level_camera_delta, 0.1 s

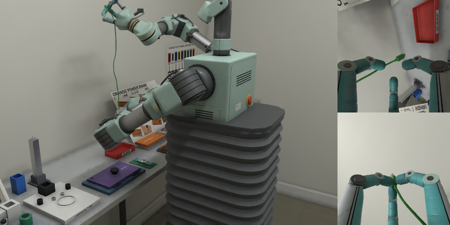R -266 -18 1482, -76 -42 49, -36 91 23, 10, tips 0 -10 131, 13 5 132, -13 5 132. L -215 458 1449, -71 53 47, 57 82 -7, 36, tips 0 26 133, 22 -13 132, -22 -13 132. Base. Camera 679, 0 29 96, 100 0 0

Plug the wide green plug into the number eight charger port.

R500500500500500500490t500515488i477489479m524488479 L505491498483509497501t500500500i501500500m500500500 B500500500
